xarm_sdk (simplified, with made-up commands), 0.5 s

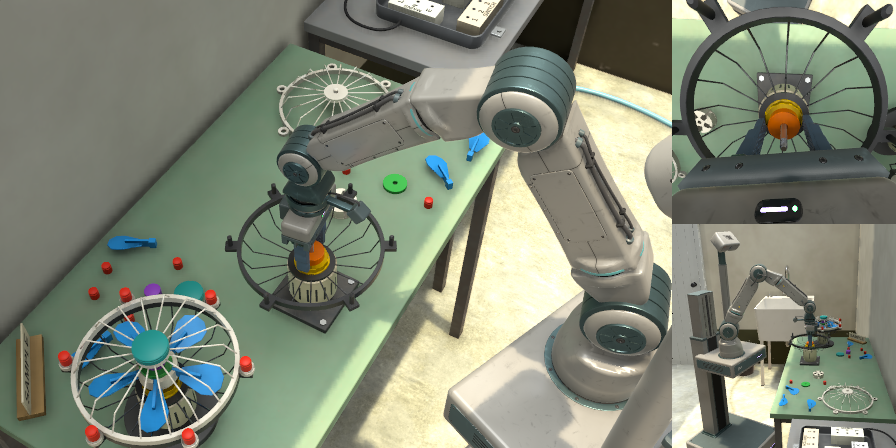R 474 250 129, 0 0 -100, -50 87 0, 53. Base. Camera -208 715 1199, 51 -38 -77, -61 -80 0
arm.set_servo_cartesian([474.3, 250.4, 128.5, 180.0, 0.0, -150.0])
arm.set_gripper_position(406)
base.move(0.0, 0.0, 0.0)

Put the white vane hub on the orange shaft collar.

arm.set_servo_cartesian([479.5, 242.8, 174.3, 180.0, 0.0, -150.0])
arm.set_gripper_position(599)
